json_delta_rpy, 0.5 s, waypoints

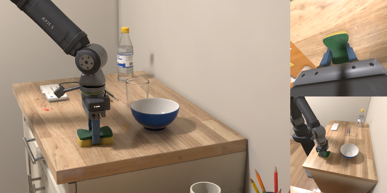R 295 377 21, 0 1 -100, -99 10 1, 44. Camera 1515 30 559, -88 36 -32, 38 93 1

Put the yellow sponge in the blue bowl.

{"arm": {"position": {"x": -37.7, "y": -28.4, "z": -1.6}, "rotation": {"roll": -0.2, "pitch": -0.3, "yaw": 0.0}, "grip": 0.39}}
